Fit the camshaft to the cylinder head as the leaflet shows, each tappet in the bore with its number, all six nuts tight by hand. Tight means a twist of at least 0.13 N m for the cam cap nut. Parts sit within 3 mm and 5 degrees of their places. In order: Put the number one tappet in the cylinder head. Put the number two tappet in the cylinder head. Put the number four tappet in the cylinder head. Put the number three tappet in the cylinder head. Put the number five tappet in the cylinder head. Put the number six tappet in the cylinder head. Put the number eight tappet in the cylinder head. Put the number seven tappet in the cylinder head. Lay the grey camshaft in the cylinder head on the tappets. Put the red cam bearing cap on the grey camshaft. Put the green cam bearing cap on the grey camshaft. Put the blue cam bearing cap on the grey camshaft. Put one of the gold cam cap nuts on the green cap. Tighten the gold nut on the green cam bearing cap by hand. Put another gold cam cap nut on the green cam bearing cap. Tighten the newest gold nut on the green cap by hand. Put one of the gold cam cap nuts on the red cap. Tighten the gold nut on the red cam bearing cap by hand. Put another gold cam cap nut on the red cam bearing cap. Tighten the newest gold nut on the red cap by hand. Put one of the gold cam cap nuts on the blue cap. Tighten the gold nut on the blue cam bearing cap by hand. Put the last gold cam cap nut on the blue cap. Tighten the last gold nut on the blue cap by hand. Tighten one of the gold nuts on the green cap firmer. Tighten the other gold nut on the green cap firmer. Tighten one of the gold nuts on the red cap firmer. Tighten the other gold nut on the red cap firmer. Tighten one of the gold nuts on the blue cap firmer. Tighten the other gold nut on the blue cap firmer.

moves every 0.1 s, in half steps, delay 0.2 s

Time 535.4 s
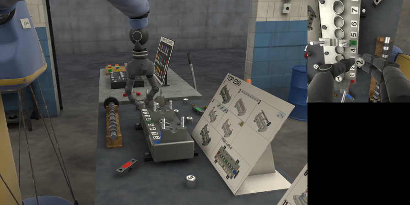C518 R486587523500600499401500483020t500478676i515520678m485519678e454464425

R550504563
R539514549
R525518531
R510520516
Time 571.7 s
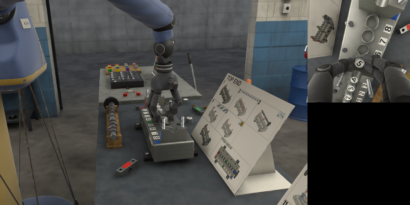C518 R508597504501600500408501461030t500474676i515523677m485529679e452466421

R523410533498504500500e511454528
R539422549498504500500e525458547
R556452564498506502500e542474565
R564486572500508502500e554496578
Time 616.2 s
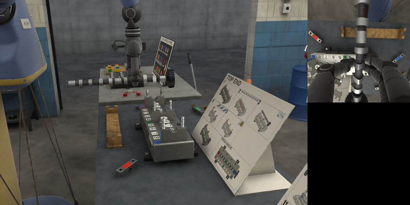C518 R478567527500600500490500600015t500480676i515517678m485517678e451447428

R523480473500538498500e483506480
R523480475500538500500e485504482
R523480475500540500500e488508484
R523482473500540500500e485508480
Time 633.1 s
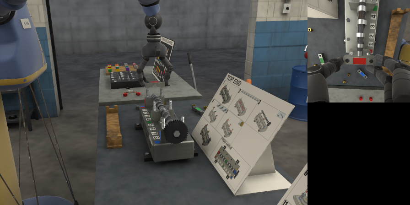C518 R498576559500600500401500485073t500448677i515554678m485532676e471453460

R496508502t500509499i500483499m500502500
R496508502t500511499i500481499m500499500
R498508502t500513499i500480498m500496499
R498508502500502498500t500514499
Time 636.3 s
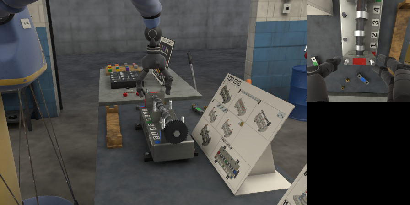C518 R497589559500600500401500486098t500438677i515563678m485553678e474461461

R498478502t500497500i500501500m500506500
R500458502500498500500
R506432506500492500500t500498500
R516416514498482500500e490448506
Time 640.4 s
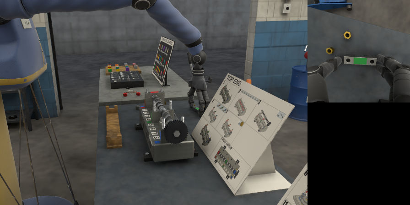C518 R552622592500600500535500406092t500443677i515557678m485557678e485482519

Rt500496500i500496500m500498500
Rt500506500i500487500m500490500
Rt500516499i500482499m500487499
Rt500516499i500485499m500487499
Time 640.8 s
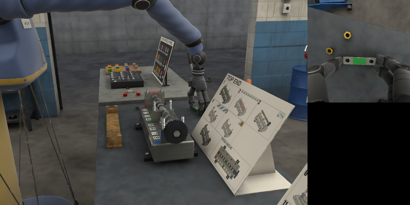C518 R552621592500600500535500406090t500441677i515557678m485550678e485482519

Rt500517498i500483498m500489498
R498486502t500517498i500481498m500492499
R496466500t500517498i500479498
R494438494500504500500i500480498m500498500
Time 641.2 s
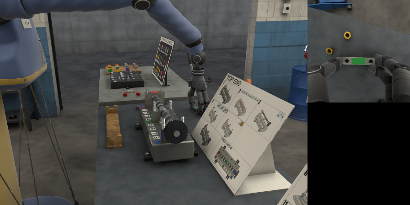C518 R552622592500600500535500406076t500446677i515553678m485536677e485482519

R488412486500508500500t500514499i500482499m500502501
R481402473500518500500t500511499i500483499m500504501
R471408459500528500500t500509500i500484499m500505501
R466428447500534502500t500508500i500485499
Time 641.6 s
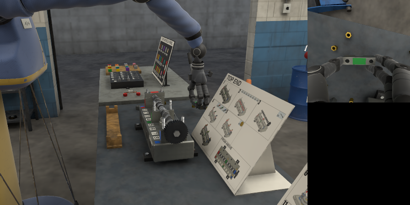C518 R551611590500600500532500405073t500447676i515553678m485532676e485474515

R464448443500538502500m500502500
R462466441498540502500t500511499i500481498m500498499
R462472441498540502500t500515499i500478498m500495499
R462476441500538502500t500516498
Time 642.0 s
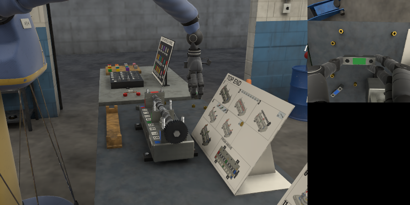C518 R545595580501600501509501400076t500447677i515554678m485536677e483465498

R462478441500538502500i500478498
R460478441500540502500t500515498i500481498m500500501
R462476441500540500500t500512499i500482498m500502500
R462476441500538500500t500510500i500483499m500504501
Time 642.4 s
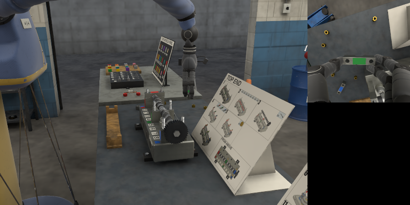C518 R537591567501600500481500402073t500447676i515553678m485533676e480463481

R462476443500538502500t500508500i500484499m500504501
R462476443498538502500t500507500i500485499m500504501e478494441
R462476441498538502500t500510499i500481498m500501500e476494441
R462476443500538502500t500512499i500480498m500497499e474498437
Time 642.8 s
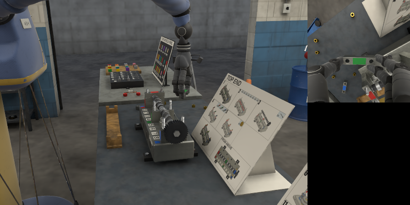C518 R530586554501600501453501412075t500447677i515554678m485535677e476462465

R462478441500540502500t500514499i500479498m500495499e472494439
R462476443500538502500i500479498e468472447
R460476443500538502500i500480498m500499500e467468451
R460476443498538500500t500513499i500482499m500501500
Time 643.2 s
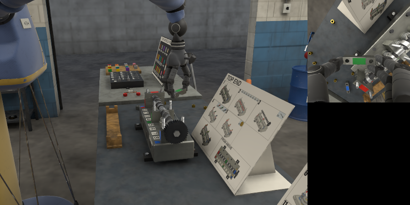C518 R522582541501600500430501429075t500447677i515553678m485534677e470460451

R462478441498538500500t500511499i500483499m500503500
R464476441500538502500t500510499i500484499
R462478441500538502500
R464480449500536502500i500481498e465494451
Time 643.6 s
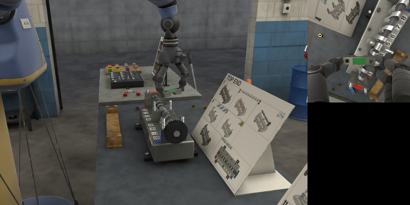C518 R514577529501600500413501451074t500447677i515554678m485534677e462456439

R469484457500530502500t500512499i500480498m500499500e469478467
R475492469498524502500t500513499i500479498m500498500e475478475
R483504480498516500500e488496486
R492510490i500480498e494506488
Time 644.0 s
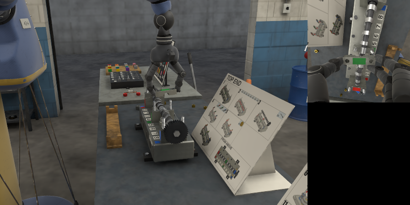C518 R508574517500600501403501475075t500447677i515553678m485535677e454453428

R496504494t500512499i500482498
hold
R496496502t500511499i500483498m500501500
hold
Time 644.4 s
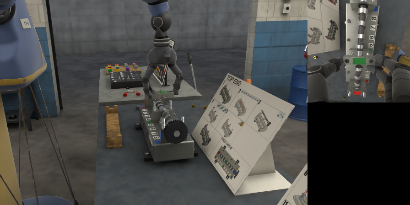C518 R506575514500600500402500482074t500447677i515553678m485534677e452453426

R498496502500502500500m500502500
R498498502t500510499i500483499
R498502502500504500500
R498506502500508500500t500511499i500481498m500499500
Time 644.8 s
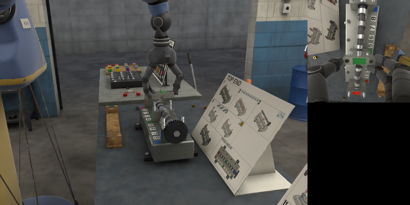C518 R505575514500600500401500483075t500447677i515553678m485535677e452453426

R498508502
R498508502500504500500t500513499i500479498m500498500
R496506502i500480498
R496506502t500512499i500482499
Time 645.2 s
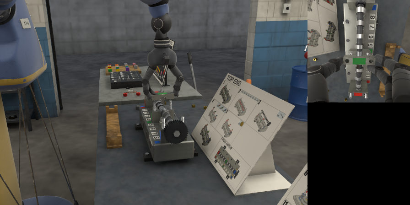C518 R505577514500600500401500487075t500447677i515553678m485535677e452454426

R498508500i500483499m500501500
R498510502t500511499
R498510502m500502500
R498508502t500510499
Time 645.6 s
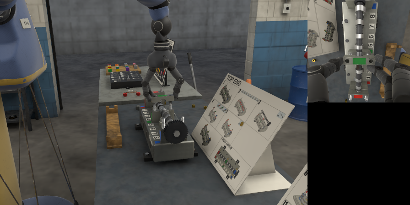C518 R505579514500600500401500488075t500447677i515553678m485534677e453455426

R498508502m500499500
R498508502i500481498
R498508502
R498506502
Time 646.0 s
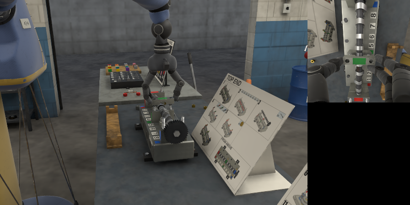C518 R505582514500600500401500488075t500447676i515554678m485535677e453457426

R498506502i500483499
R498508502502500500500
R498510502
R498508502500500500500
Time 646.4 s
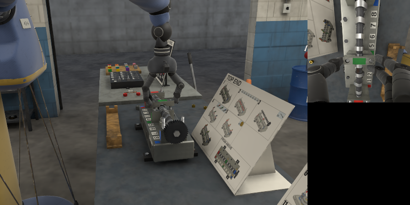C518 R505584514500600500401500488075t500447676i515554678m485534677e454458426

R498508502i500484499m500501500
R498508502t500509500
R498508502
R498506502i500483499
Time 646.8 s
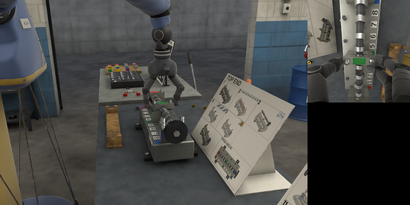C518 R506587514499600500401500487075t500447676i515554678m485534677e454460426

R498502502t500510499i500481498m500499500
Rt500512499i500480498
hold
Ri500483499
